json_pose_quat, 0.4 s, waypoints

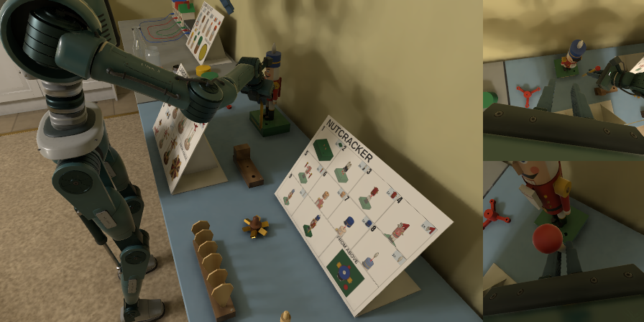R 606 7 935, 41 42 -81, 72 -70 0, 11. L 548 192 1210, 50 -19 -84, -36 -93 0, 28. Base. Camera 182 -949 1474, 27 74 -62, 94 -34 0
{"right": {"position": [0.606, 0.007, 0.935], "rotation": [0.119, -0.876, -0.371, -0.284], "gripper": 0.011}, "left": {"position": [0.548, 0.192, 1.210], "rotation": [0.051, 0.944, -0.174, 0.275], "gripper": 0.028}, "base": [0.000, 0.000, 0.000]}

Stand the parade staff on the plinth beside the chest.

{"right": {"position": [0.618, 0.018, 0.932], "rotation": [0.123, -0.875, -0.370, -0.287], "gripper": 0.000}, "left": {"position": [0.548, 0.191, 1.210]}}
